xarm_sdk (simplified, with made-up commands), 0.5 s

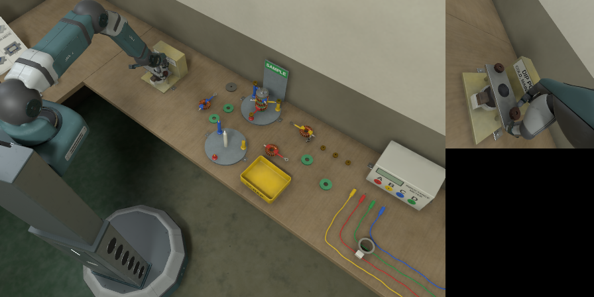R 686 -55 89, 2 -17 -99, 99 12 0, 25, tips 16 20 124, 15 74 125, 6 45 65. Base. Camera -320 -703 1279, 49 19 -85, 29 -95 -5
arm.set_servo_cartesian([686.2, -54.9, 88.7, 179.8, 9.7, 97.0])
arm.set_gripper_position(223)
arm.move_thumb(15.7, 19.7, 124.3)
arm.move_index(14.8, 74.4, 125.3)
arm.move_middle(6.4, 45.2, 65.0)
base.move(0.0, 0.0, 0.0)

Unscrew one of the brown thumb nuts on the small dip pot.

arm.set_servo_cartesian([686.5, -55.0, 88.9, 179.8, 9.7, 97.0])
arm.set_gripper_position(242)
arm.move_thumb(15.0, 17.6, 124.3)
arm.move_index(14.7, 76.4, 125.8)
arm.move_middle(6.4, 43.9, 73.4)
